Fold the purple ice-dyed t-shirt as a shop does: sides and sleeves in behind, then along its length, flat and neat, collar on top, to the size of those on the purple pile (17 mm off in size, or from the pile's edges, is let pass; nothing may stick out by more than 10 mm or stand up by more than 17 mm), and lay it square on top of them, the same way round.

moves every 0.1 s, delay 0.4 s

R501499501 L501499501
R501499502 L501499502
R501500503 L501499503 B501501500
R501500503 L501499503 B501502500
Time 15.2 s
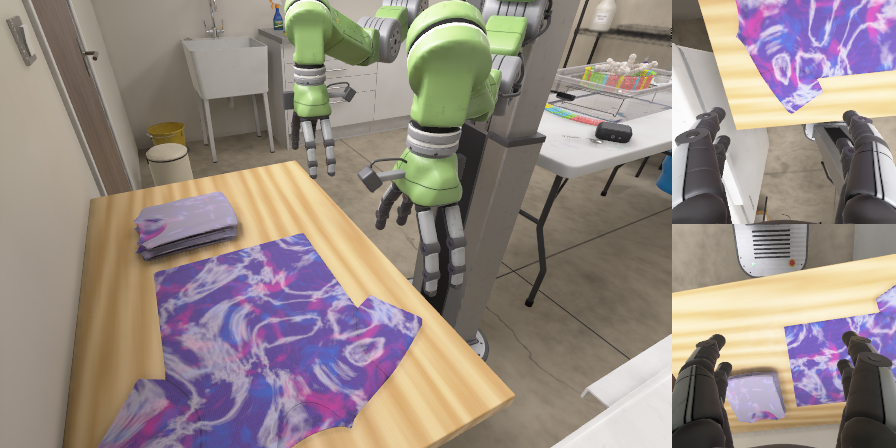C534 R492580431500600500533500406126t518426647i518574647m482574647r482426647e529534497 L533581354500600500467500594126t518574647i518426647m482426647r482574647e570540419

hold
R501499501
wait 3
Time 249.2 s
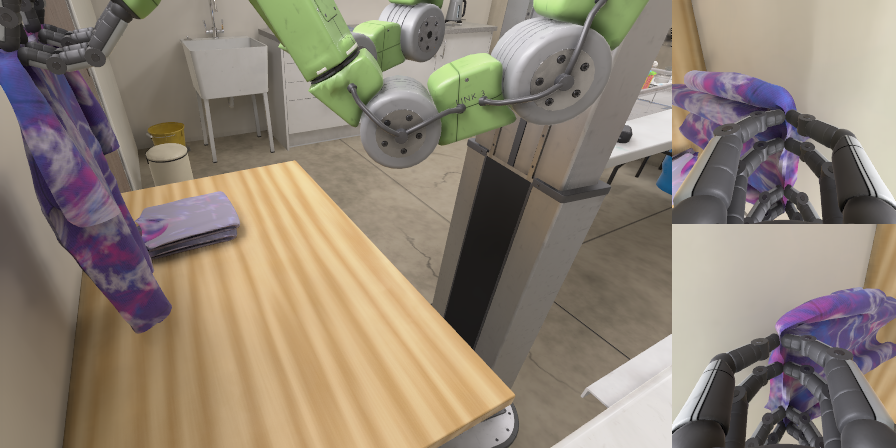C534 R418516374427557463551582525000t518490645i518505642m482506643r482492644e508533431 L431516347427557463448418475000t518509645i518493643m482493643r482508644e525540368

R501502496500503500500 L498502494500503500500
R500505491500506500500 L494504488500506500500
R500508488500508500500 L492508485500508500500
R500509489500509500500 L492510486500509500500
R501512492500509501500 L493513489500509500500
R502514495500509501500 L494514492500509501500
R504517498500508500500 L495517496500508501500
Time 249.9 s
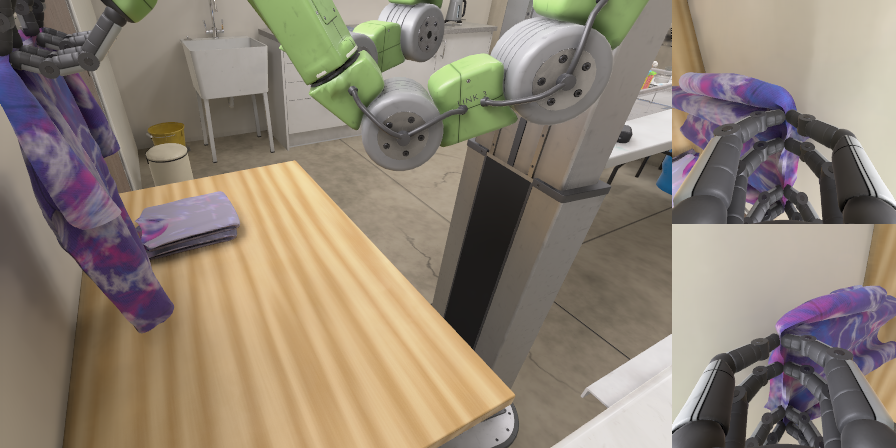C534 R417517373426557466553582523000t518490645i518505642m482506643r482492644e508533430 L429517345426558466447418477000t518509645i518493643m482493643r482508644e526540365

R505518501500508500500 L497518498500508501500
R507520502500507500500 L500520500500507500500
R509520502500506500500 L504519500500506500500
R512519502500504500500 L508519502500504500500
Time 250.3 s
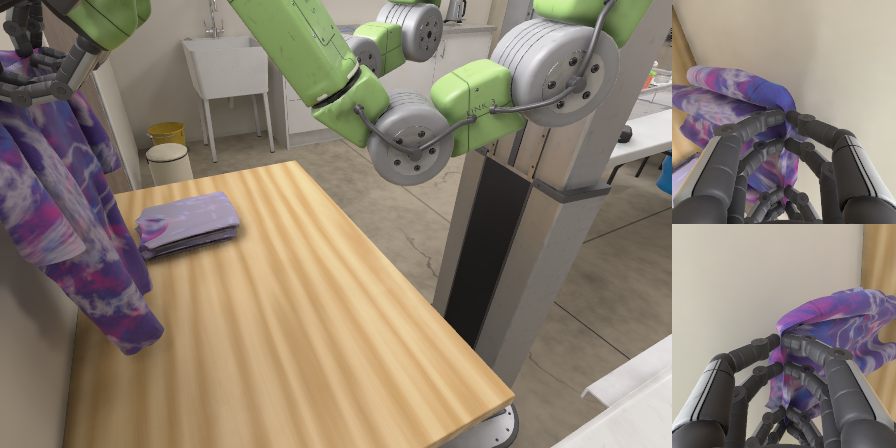C534 R417522369422557475555582517000t518490645i518505642m482506643r482492644e510535426 L426523340422558476445418483000t518509645i518493643m482493643r482508644e527542360

R515517503500503500500 L513518503500503499500
R518516504500501499500 L517516503
R520516504500500498500 L520515503500500499500
R520516504 L521515504
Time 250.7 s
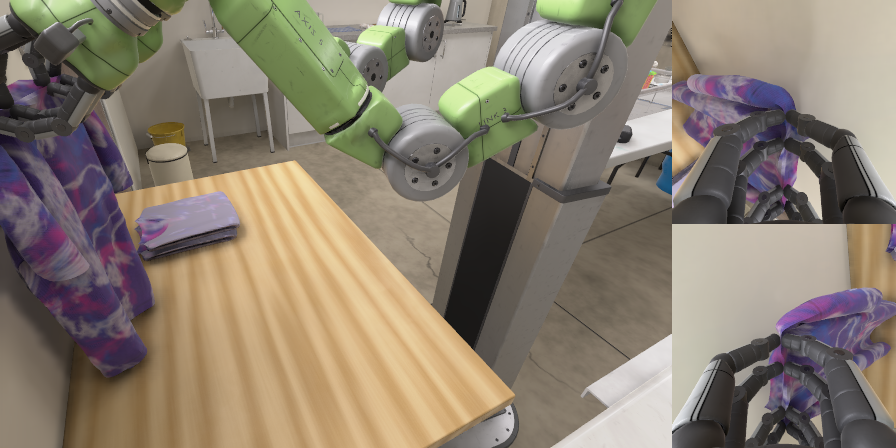C534 R419530369420557483556582511000t518490645i518505642m482506643r482492644e513538426 L425531340420558484443418489000t518509645i518493643m482493643r482508644e532546358

R521515504500500499500 L521515504500500498500
R522516504501500499500 L521516504
R522516504501500498500 L522516504500500498500
R522517504 L522517504
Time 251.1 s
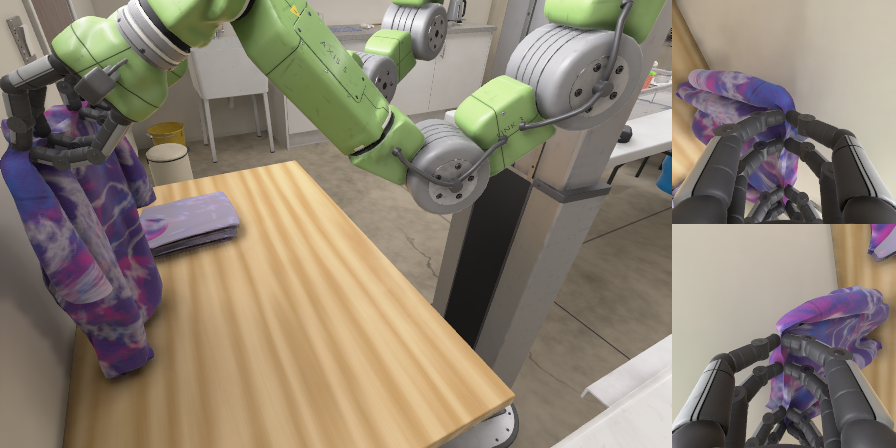C534 R426538371420558485558581510000t518490645i518505642m482506643r482492644e519542430 L431538341420559486442419490000t518509645i518493643m482493643r482508644e539551359

R522516505500501498500 L522516504500500498500
R523517505500501498500 L522517504501500498500
R523517504500500497500 L523517504501500498500
R522519504 L523518504500500498500
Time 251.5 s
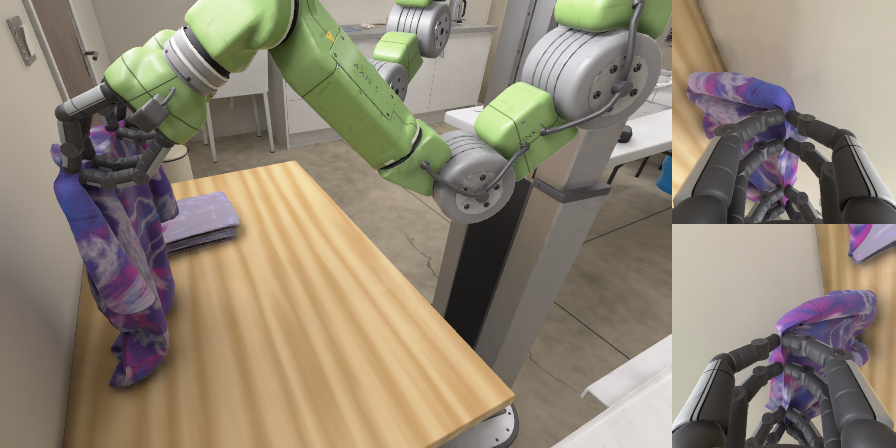C534 R435545372421560485559580511000t518490645i518505642m482506643r482492644e525546434 L440545343422560486440420490000t518509645i518493643m482493643r482508644e548555360

R522519504501500497500 L523519504500500497500
R523519504501500497500 L523519504500500497500
R523519504500500497500 L523519504500500497500
R523520505500500497500 L523519504500500497500
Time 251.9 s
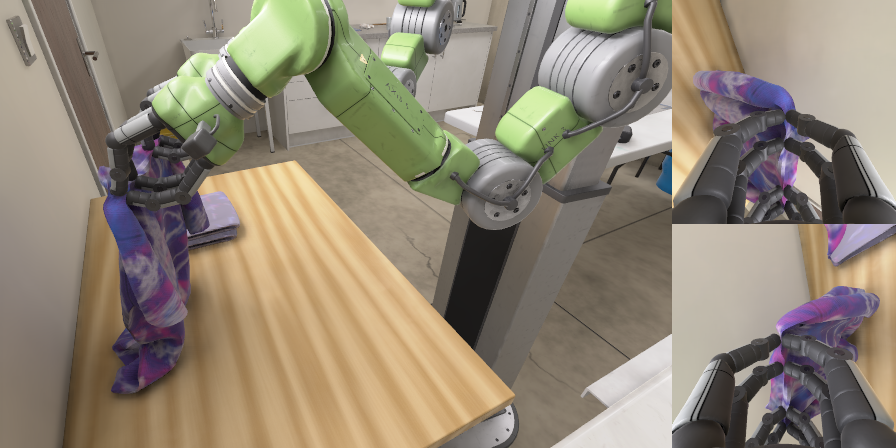C534 R444552374423562486561578510000t518490645i518505642m482506643r482492644e530549439 L449552344423562486439422489000t518509645i518493643m482493643r482508644e558559362

R523520505501500497500 L523520504501500497500
R523520504501500497500 L523520505501500497500
R523520504 L523520504
R523520504500500498500 L523520504500500498500
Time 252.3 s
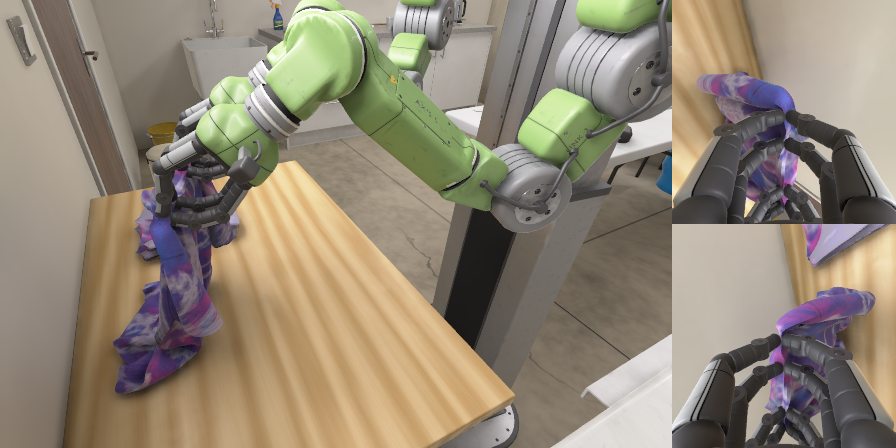C534 R453560375426565486564576511000t518490645i518505642m482506643r482492644e535552444 L458560346425565486436424489000t518509645i518493643m482493643r482508644e569561363

R523520504500500497500 L523520504500500497500
R523521505500500497500 L523520504500500497500
R522520504500500497500 L523520504500500497500
R522520504501500497500 L522521504501500497500
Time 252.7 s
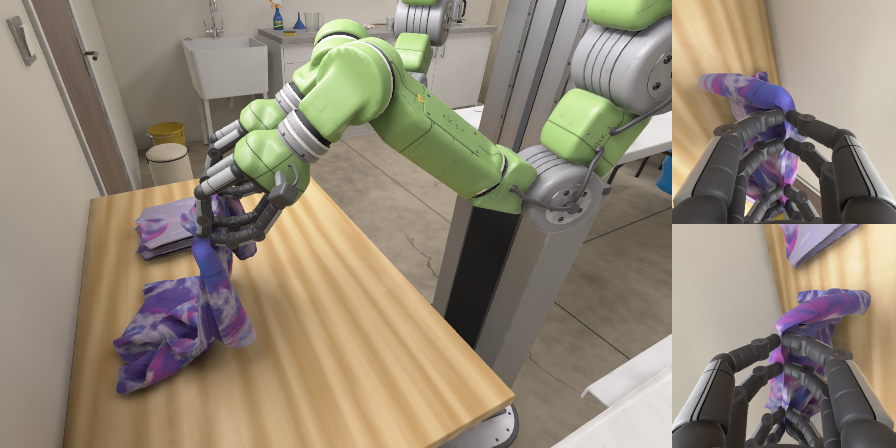C534 R462569377428568487567573512000t518490645i518505642m482506643r482492644e539554450 L467569347428568487433427488000t518509645i518493643m482493643r482508644e580562365

R522520504501500497500 L522521504501500497500
R522521504501500497500 L521520504500500497500
R521521504500500497500 L522520504500500497500
R520520504500500496500 L521520504501500497500
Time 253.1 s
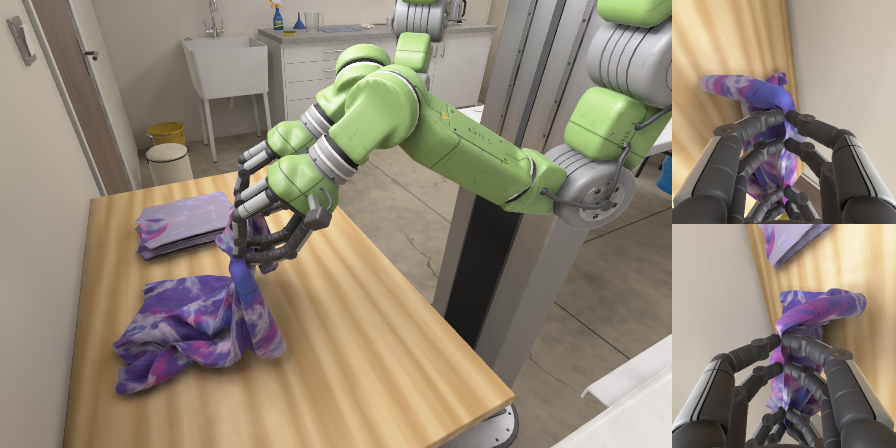C534 R472577379430571487570571512000t518490645i518505643m482506643r482492644e542555456 L477578349431571487430430488000t518509645i518493643m482493643r482508644e591561366

R520520504501500496500 L521520503501500497500
R520520504501500496500 L520519503500500496500
R520520503500500496500 L520520503500500496500
R520520503500500496500 L519520504501500496500
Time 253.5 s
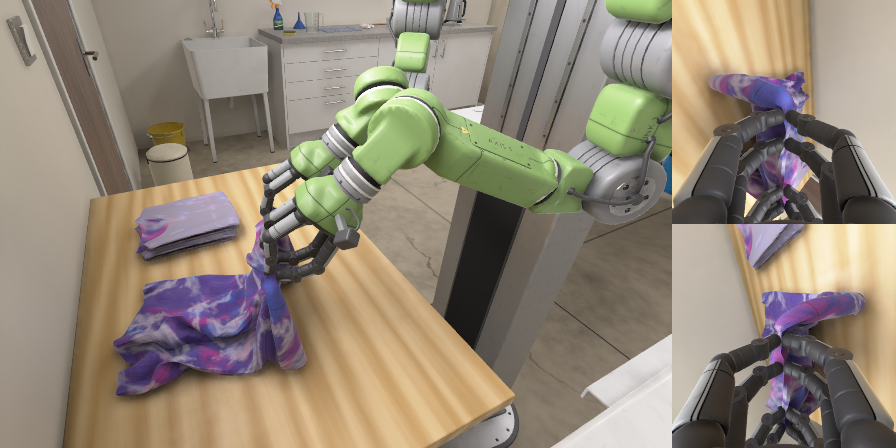C534 R480586380433573488572568513000t518490645i518505643m482506643r482492644e543556460 L486586351434574488427433487000t518509645i518493643m482493643r482508644e601559367

R519519503501500496500 L518519503501500496500
R518519503501500495500 L518519503500500496500
R517518503501500495500 L518519503500500496500
R517518503500500496500 L518519503501500496500
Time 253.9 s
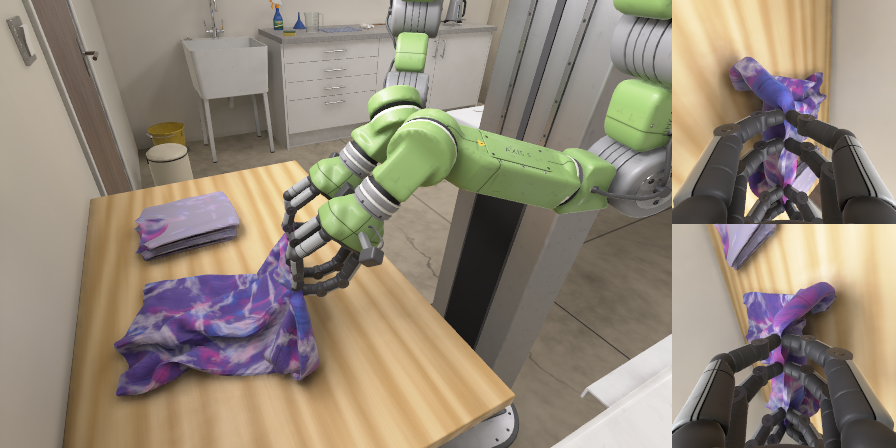C534 R489595382437577488576564513000t518490645i518505643m482506643r482492644e544557464 L494595352438578489424437487000t518509645i518493643m482493643r482508644e609557368

R517517503500500496500 L517517503501500496500
R517517504501500495500 L517516503501500496500
R516516503501500495500 L517516503500500496500
R516515503501500496500 L516515503500500496500
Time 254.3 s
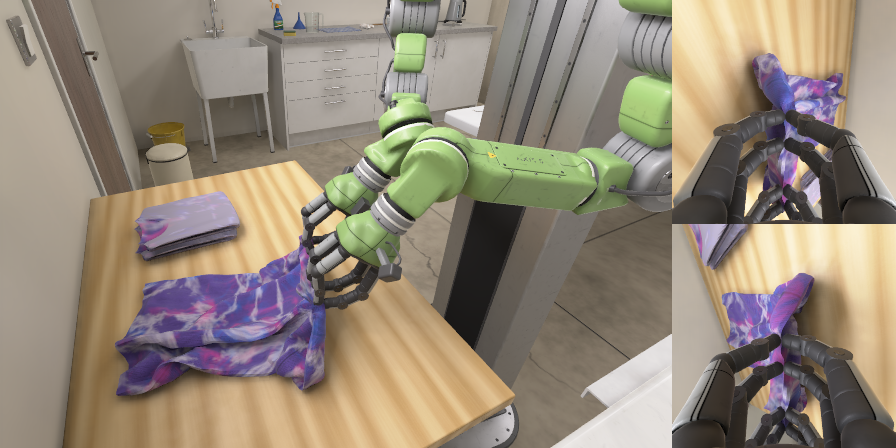C534 R497603383442581489579559514000t518490645i518505643m482506643r482492644e543558466 L502603353442581489420441486000t518508645i518493643m482493643r482508644e614555369

R516514503500500496500 L515514503501500496500
R515513503500500496500 L515513503501500496500
R515513503501500496500 L515513503501500496500
R514512503501500496500 L515511503500500496500
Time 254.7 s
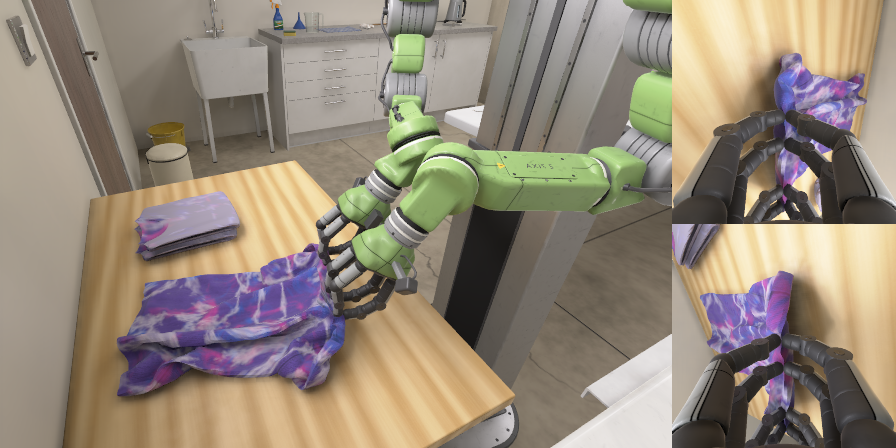C534 R504610384447584490583554515000t518490645i518505643m482506643r482492644e543558467 L509610355447584490417446485000t518508645i518493643m482493644r482508644e619552369

R514510503501500496500 L514510502500500496500
R514509502500500496500 L514509502501500496500
R513508502500500496500 L513509502501500497500
R512508503500500496500 L512508502501500497500
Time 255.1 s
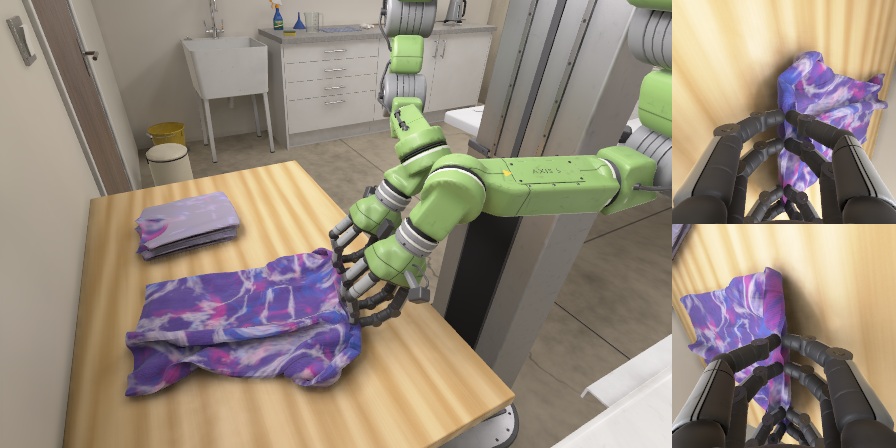C534 R510616385451587491585550515000t518490645i518505643m482506643r482492644e543559468 L516616356452587491414451485000t518508645i518493643m482493644r482508644e622551369

R511507503501500497500 L511506502500500497500i500531481
R507504502 L507503502
R502501501500500499500 L503501501
R500500500 Lm500531480
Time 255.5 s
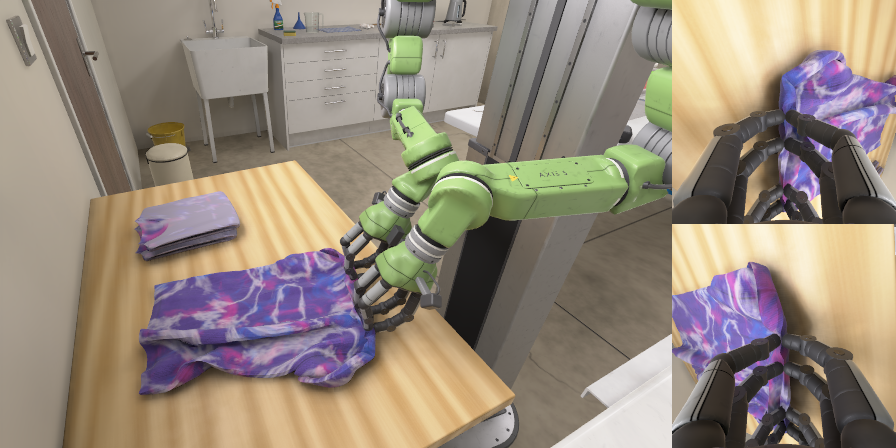C534 R516620386456589492588545515000t518490645i518505643m482506643r482492644e542559468 L521620357456589492412455484000t518508645i518493643m482493644r482508644e624549369

Lr500468479
hold
hold
R499500501 L499500500
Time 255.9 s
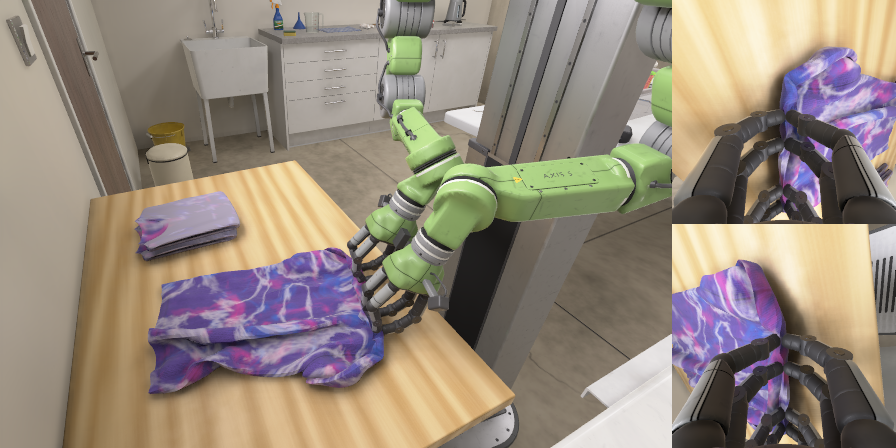C534 R519622387458590492589543516000t518490645i518505643m482506643r482492644e542559469 L525622357458591492411458484000t518509645i518494643m482493644r482508644e625548368

L498500501
hold
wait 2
R499499500t500521489i500474485m500472483r500529483 L500499500t500479488i500528483m500528483r500471482
R499498500t500511495i500488494m500486493r500515493 L499498500t500489495i500514493m500515493r500484492
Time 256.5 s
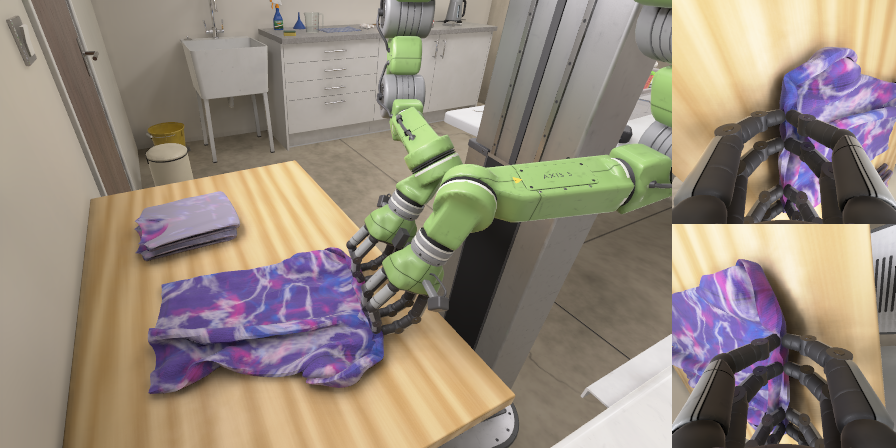C534 R519622387458591492589542516000t518490645i518505643m482506643r482492644e542559469 L524622357458591492411458484000t518509645i518494643m482493644r482508644e625549368

R498497500t500496500i500507502m500506501r500496501 L498498500t500505500i500495501m500495501r500504500
R496497500t500494502i500511504m500510503r500492503 L496498500t500506502i500491503m500491503r500508503
R495498500500500499500t501488502i500519504m500517503r500485503 L495498499500500499500t500513502i500483504m500484503r500515503
R495498500500500498500t501494502i500511503m500510503r500491502 L495498499501500498500t500507502i500490503m500490503r500509503
R495498499500500497500t500493501i500509501m500509501r500491501 L495498499501500496500t500508501i500491501m500491501r500509501
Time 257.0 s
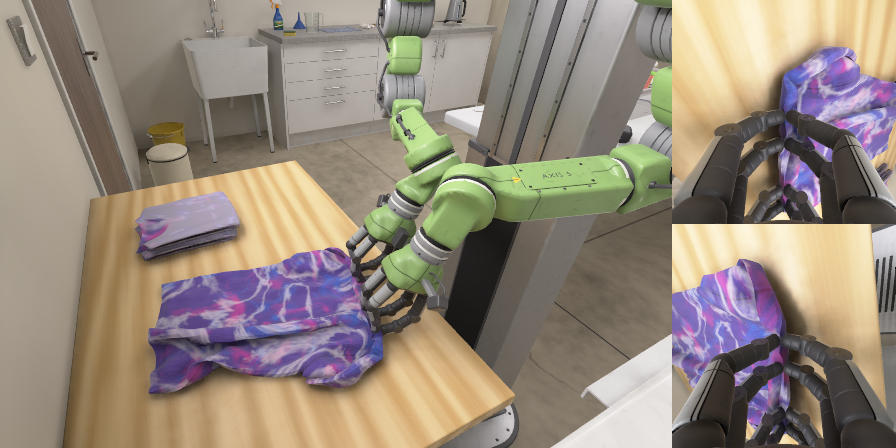C534 R519622387458591492589542516000t518490645i518505643m482506644r482492644e542559469 L524622357458591492411458484000t518509645i518494643m482493644r482508644e625549368

R494498499501500496500t500499500i500502500m500502500r500498500 L495498500500500495500t500501500i500498500m500498500r500502500
R495499499501500495500t500493500i500506500m500506500r500494500 L495498500500500495500t500506500i500494500m500494500r500506500
R496499500501500495500t500499500i500501500m500501500r500499500 L495498500501500495500t500501500i500499500m500499500r500501500
R496499500501500495500t500494500i500506500m500506500r500494500 L496499499501500495500t500506500i500494500m500494500r500506500
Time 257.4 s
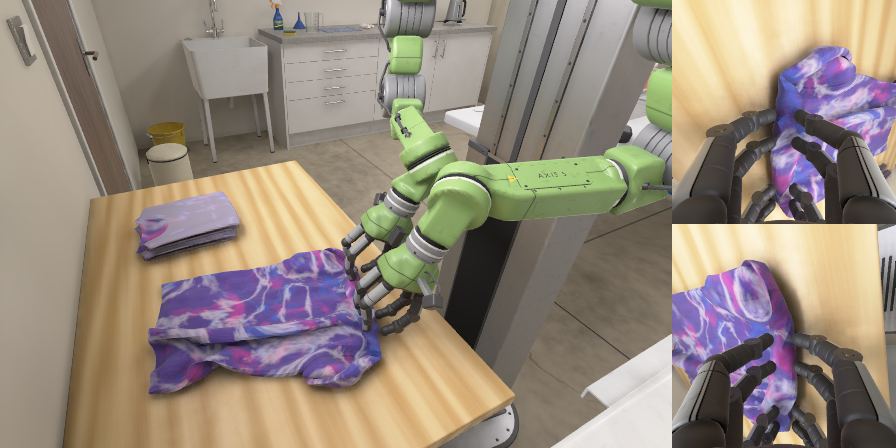C534 R517621387460591492590541516023t519480647i518520647m482519647r482481647e542559469 L522621357459591493410459484022t518519647i518481647m482481647r482519647e623550368

R496499499501499496500t500499500i500501500m500502500r500498500 L496500500501500495500t500501500i500499500m500499500r500501500
R496499499500500496500t500493500i500507500m500507500r500493500 L496499500501500496500t500506500i500493500m500493500r500507500
R496499500500500495500t500499500i500501500m500501500r500499500 L496499500501500495500t500501500i500499500m500499500r500501500
R496500500501500495500t500494500i500506500m500506500r500494500 L496500499501500495500t500506499i500493499m500494499r500506499
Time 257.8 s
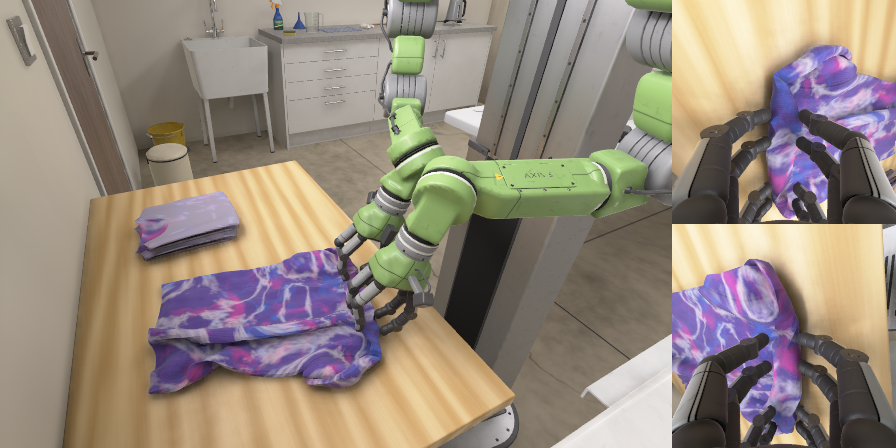C534 R515620387466594493592535516032t519476647i518524647m482524647r482476647e543559467 L521620357466594493408465484031t518524647i518477647m482477647r482523647e618553368

R496500500501500495500t500499500i500501500m500501500r500499500 L496500499500500495500t500501499i500499499m500499499r500501499
R496500499501500495500t500494500i500507500m500507500r500493500 L496500499500500495500t500506500i500493500m500494500r500506500
R496500500501500496500t500499499i500502499m500501499r500499499 L496500500501500495500t500502500i500498500m500497500r500503500
R496500500501500496500t500494499i500507499m500507499r500493499 L496500500501500495500t500507500i500492500m500492500r500508500
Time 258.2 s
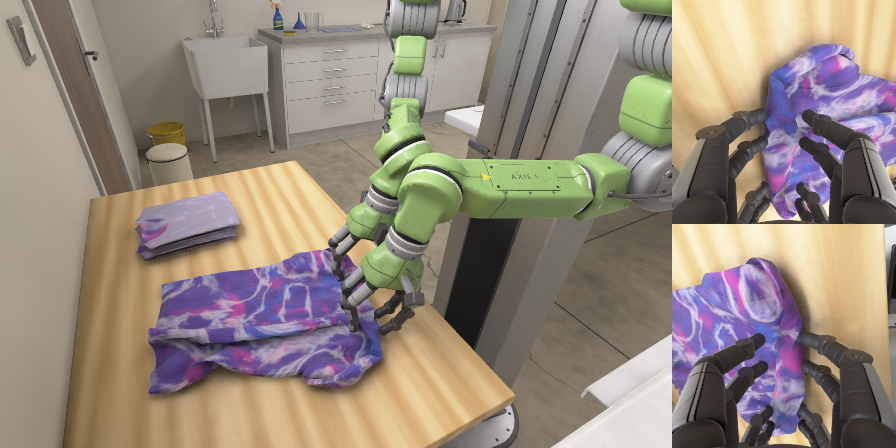C534 R514620386472596494594529517041t519471647i518528647m482528647r482472647e544559466 L519620357472596495406472483040t518528647i518472647m482472647r482528647e613555368

R497500500501500496500t500490500i500510500m500510500r500490500 L496500500501500496500t500511500i500489500m500489500r500511500
R498500499500500497500t500490500i500510500r500490500 L498500500r500510500
L500500500500500499500
Rm500503500
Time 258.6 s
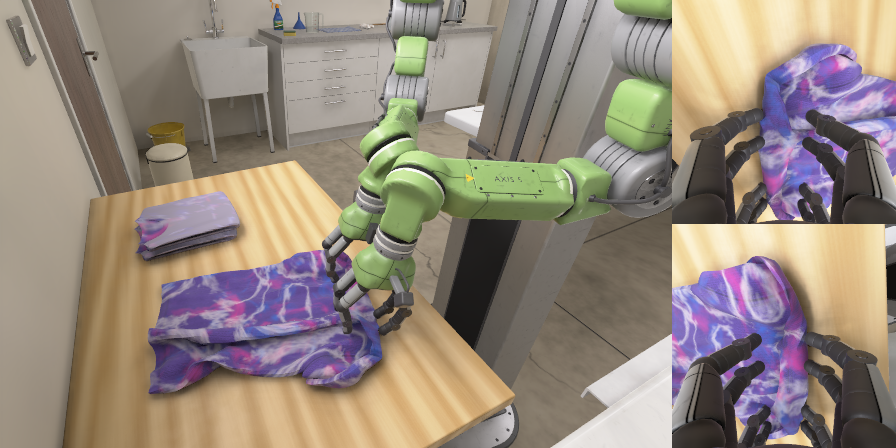C534 R512620386479598496596522517049t519467647i518533647m482533647r482467647e544559464 L518620356479598496404479483048t518532647i518468647m482468647r482532647e607557368

hold
hold
hold
R499501501501500497500t500502500i500497500m500497500r500503500 L498500500501500497500t500498500i500503500m500503500r500497500
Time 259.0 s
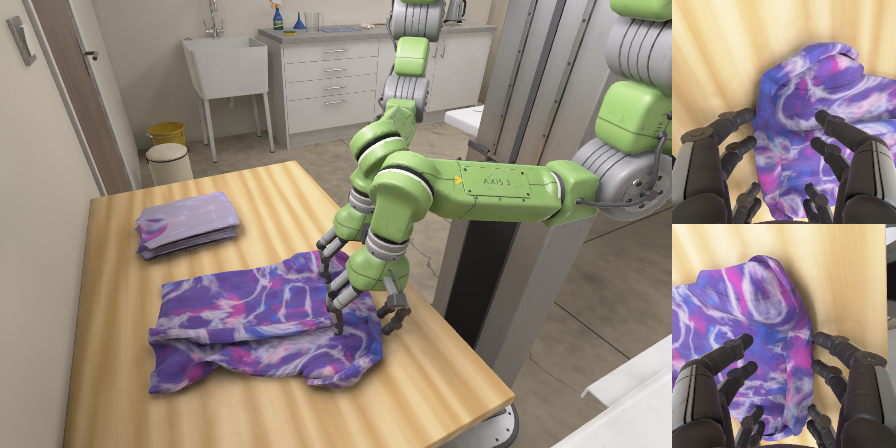C534 R511620386483598496597517517068t519458647i518542647m482542647r482458647e544559462 L517621356483598497403482483069t518543647i518458647m482458647r482542647e604558368

R498502501501500494500t500508499i500489499m500489499r500511499 L497501500501500494500t500492499i500511499m500511499r500489499
R497503500501500492500t500501500i500499500m500499500r500501500 L497502500501500492500t500499500i500501500m500501500r500499500
R497503500502500491500t500510499i500486498m500486498r500514498 L498503500501500490500t500490499i500514498m500514498r500486498e478508498
R498503499502500490500t500501500i500500501m500501500r500499500e495498487 L498503500502500489500t500499500i500499500m500499500r500501500
R499503500502500489500t500502500i500498500m500498500r500502500 L498504500502500488500t500498500i500502500m500501500r500498500e474506497
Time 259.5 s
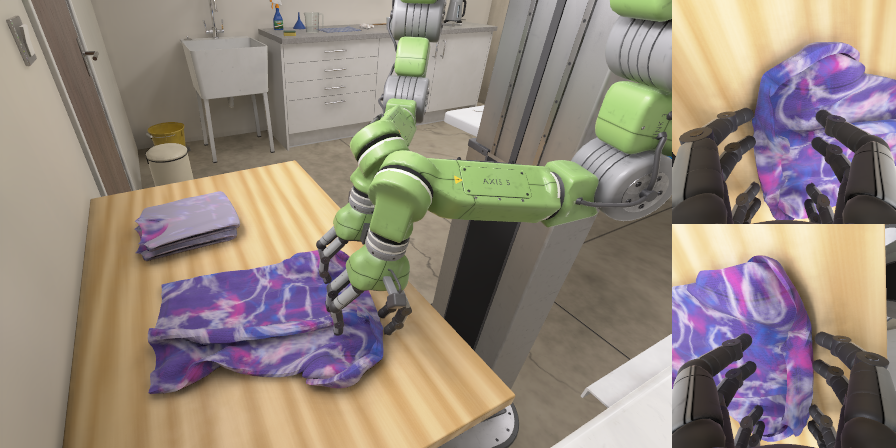C534 R511620386484599497597516517069t519457647i518543646m482542647r482458647e544559462 L517621356484599497403484483070t518543647i518457647m482458647r482542647e603559368

R499503500501500488500t500500501r500497501 L499504500502500488500t500500501m500497501r500503501e474505497
R500504501502500488500t500503500i500499500m500499500r500501500 L500504500502500488500t500497501i500501501m500501501r500499501
R500502500502500490500t500505499i500492499m500492499r500507499 L500502500502500490500t500494499i500509499m500509499r500491499
R501503500501500492500t500502500i500498500m500498500r500502500 L501503501501500492500t500485497i500522495m500522495r500478495
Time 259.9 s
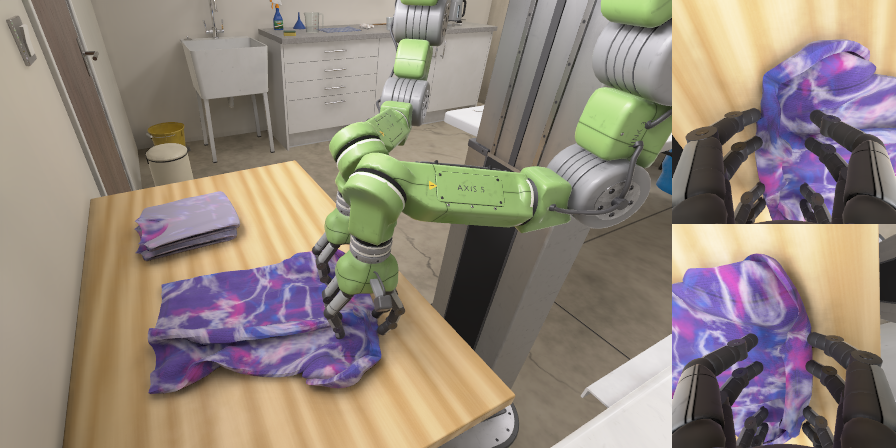C534 R511622386497600499598503518051t519465646i518532646m482532646r482468646e542559457 L516622356497600499402497483051t518535646i518468646m482468646r482532646e594561367

R503502501501500494500t500506499i500492499m500492499r500508499 L503502501501500494500t500481494i500528491m500529491r500471491
R507501502501500495500t500499501i500503501m500503501r500498501 L506501502501500495500t500487497i500517495m500518495r500482495
R509501502 L509500502t500494500i500506500m500506500r500494500
R510501502500500499500 L510500502t500509504i500484506m500484506r500517506
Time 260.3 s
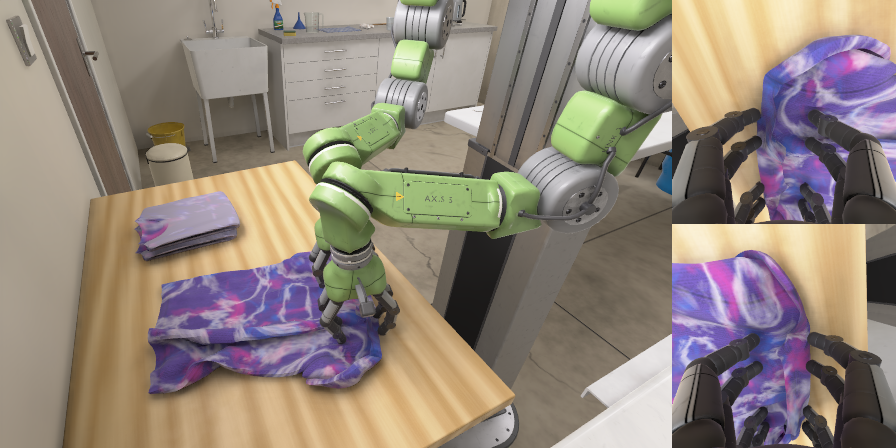C534 R511623386513599502598487517050t519467646i518533646m482533646r482467646e539559452 L516623356514599502402514483050t518533647i518467646m482467647r482533647e584562365

R511500502m500502500 L511500502t500516504i500478506m500478506r500523506
R511499503 L512499502t500515502i500480504m500480504r500520504
R511499503 L511499502
R511500502 L511500502t500503500r500505500
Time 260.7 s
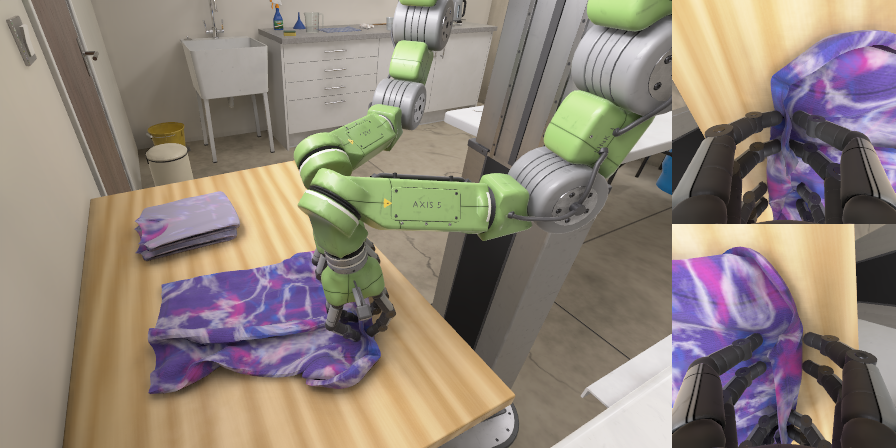C534 R513624386520598503596479517047t519468646i518531647m482531646r482469646e539559451 L518624356521598504404521483011t518516643i518490640m482490641r482509641e582562365

R512500502 L511500503
R511500502 L512500503
R511500503 L511499502m500499500
R511500502 L511500502
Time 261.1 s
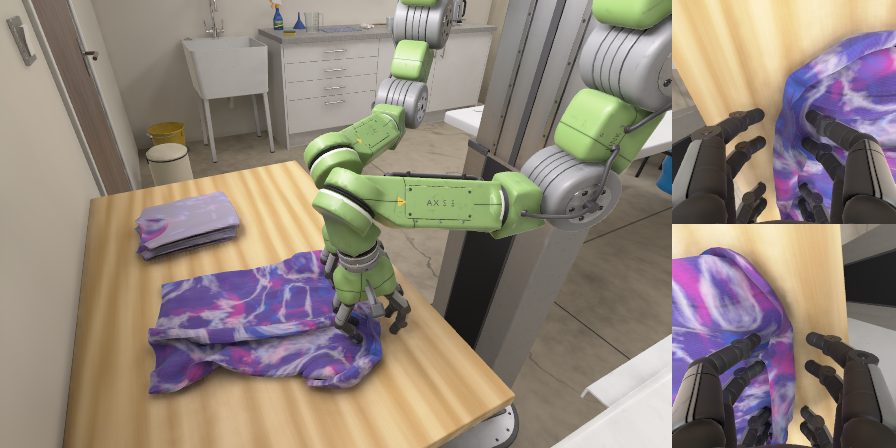C534 R517624387520598503596479517050t519467647i518533647m482533647r482467647e540559453 L523624357520598503404521483047t518532646i518469646m482469647r482531647e586562366

R511500502 L511500502
R510500502 L510500502
hold
hold
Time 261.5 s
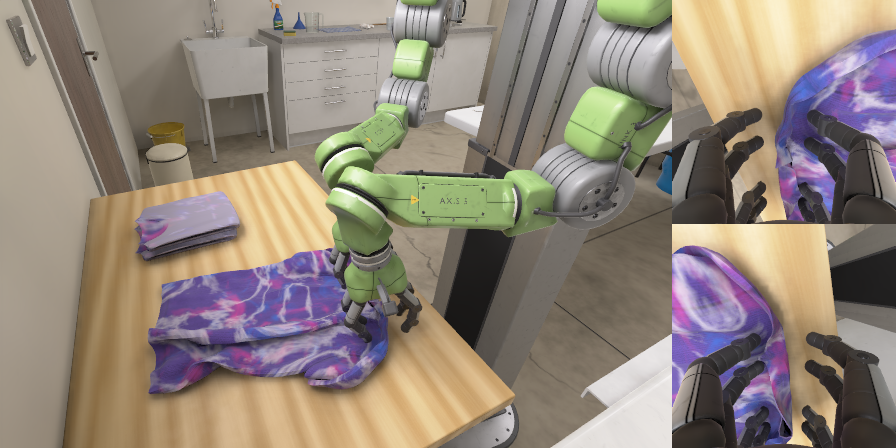C534 R522624388520598503596479517050t519467647i518533647m482533647r482467647e541559455 L527624358520598503404521483050t518533646i518467646m482468647r482533647e590561366

R500499500
hold
hold
hold
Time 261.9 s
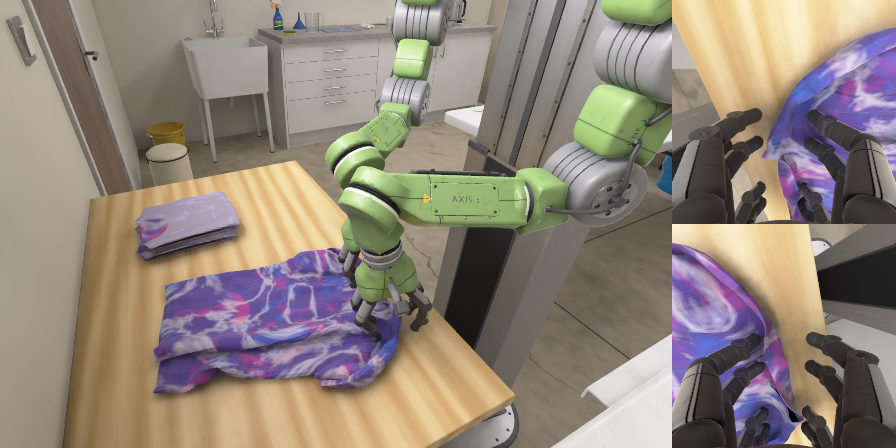C534 R525624388520598503596479517050t519467647i518533647m482533647r482467647e542559457 L531624359520598503404521483050t518533646i518467646m482467647r482533646e594560367

hold
R503500501 L502498501
R506500501 L503497501
R508499502 L504496501
R509499502 L505496501
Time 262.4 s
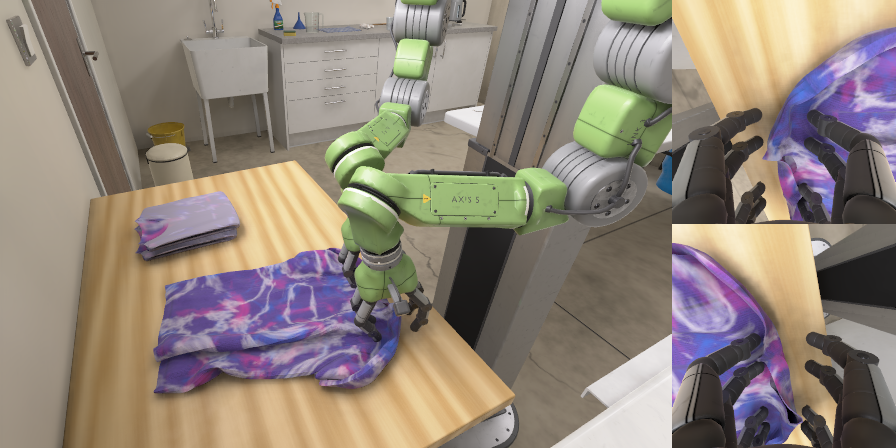C534 R525624388520598503596479517050t519467647i518533647m482533647r482467647e542559457 L530624358520598503404521483050t518533646i518467646m482467647r482533646e594560367

R510499502 L506496502
R511499502 L507497502
R512499502 L509498502
R511499502 L510499502
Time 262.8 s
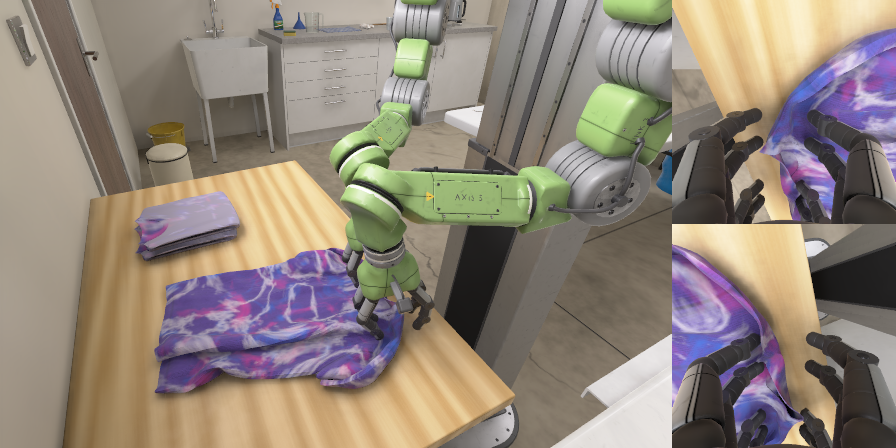C534 R527624389520598503596479517050t519467647i518533647m482533647r482467647e543559458 L532623359520598503404521483050t518533646i518467646m482467647r482533646e595560367

R511499502 L510499502
R511499502 L509498502
R511498503 L509497502
R510496502 L509497502
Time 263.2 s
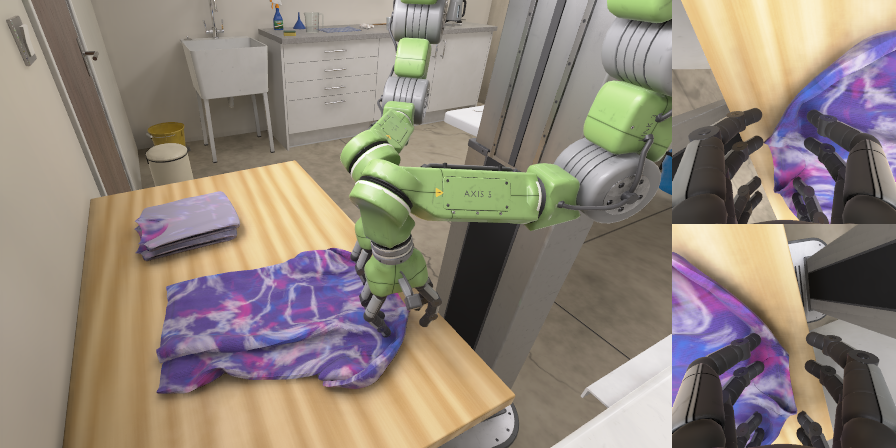C534 R532624389520598503596480517050t519467647i518533647m482533647r482467647e543559460 L535622359520598503404521483050t518533646i518467646m482467647r482533646e598559367

R508494502 L509495502
R507492501 L508493501
R506490501 L507491501
R505488502e500494502 L505490501e503499500
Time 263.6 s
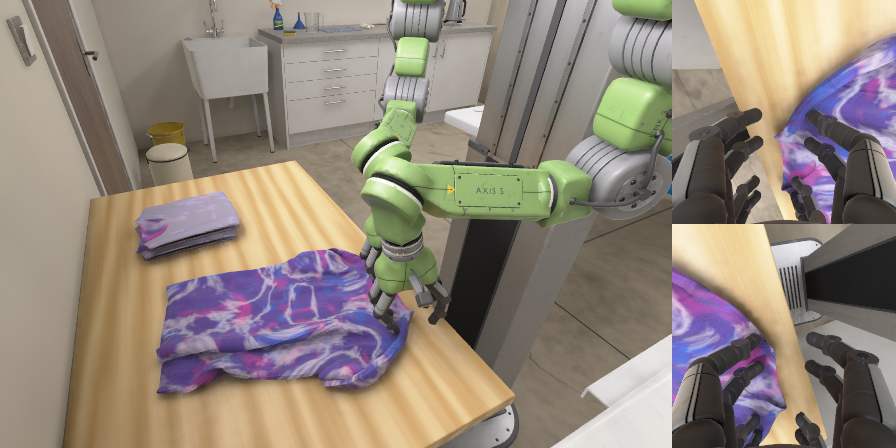C534 R536623390520598503596480517050t519467647i518533647m482533647r482467647e544559462 L538621360520598503404521483050t518533646i518467646m482467647r482533646e601558368

R504485501 L503489501e502499500
R502484501t500499500i500501500m500501500r500499500e500496500 L502489501t500501500i500499500m500499500r500501500e501497500
R501487500500499501500e500497500 L501490500e501498500
R500491500t500498500i500502500m500502500r500497500e500499500 L500491500499499501500t500502500i500497500m500498500r500502500e502497500
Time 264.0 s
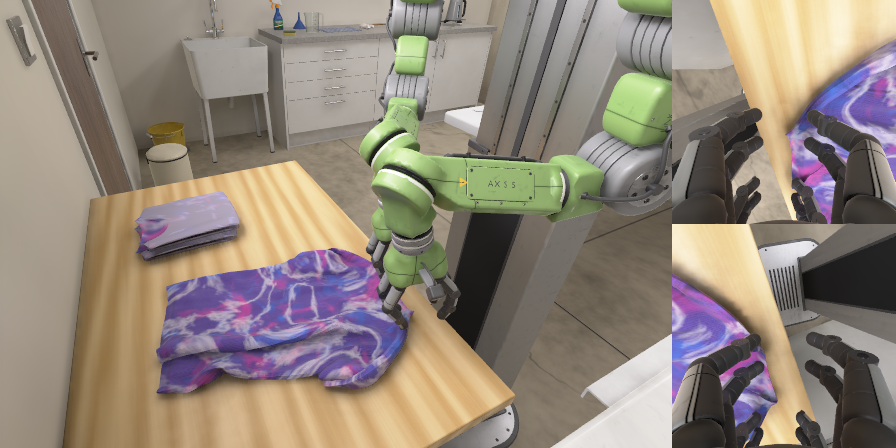C534 R539620391520598503596480517050t519467647i518533647m482533647r482467647e544559464 L541618361520598503404520483050t518533646i518467646m482467647r482533646e605556368

R499492501500499502500m500502500e500497501 L499491500499498502500t500502500m500498500e501499499
R498491501499499503500t500498500i500503500m500503500r500497500e500499501 L499491500499499503500t500503500i500497500m500497500r500503500e504497500
R498489501499499503500t500498500e500497502 L498490500499499503500i500497500m500497500e503499500
R497489500499498503500t500498500i500503500m500503500r500498500 L498489501499498503500t500503500m500497500r500503500
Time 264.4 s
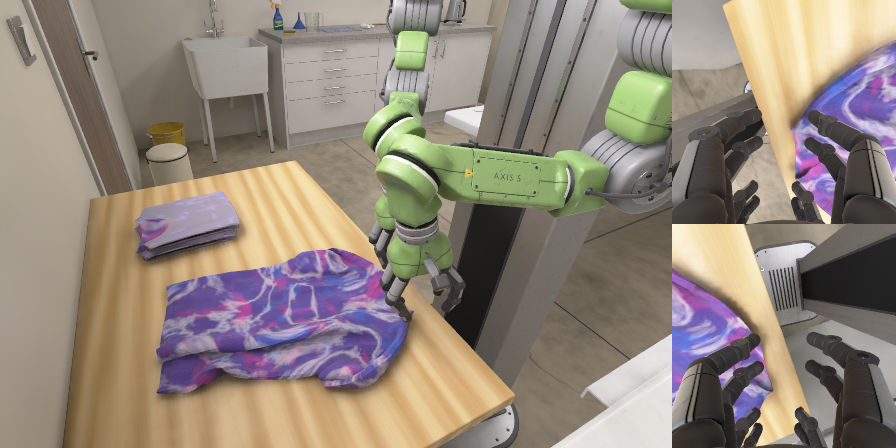C534 R540614391519598503596480518051t519466647i518533647m482533647r482467647e544556464 L542614361520598503404520483051t518534646i518467646m482467647r482534646e606555368

R495488501499498503500t500497500i500503500m500503500r500497500 L496488500500498503500t500503500i500497500m500497500r500503500
R493488501499498504500 L495488500500498504500m500497500r500503500
R491488501500498504500t500496500i500504500m500504500r500496500 L494488499499498504500t500503500i500496500m500496500r500504500
R489487501500498504500t500498500i500502500m500502500 L493488499499498504500i500497500m500497500
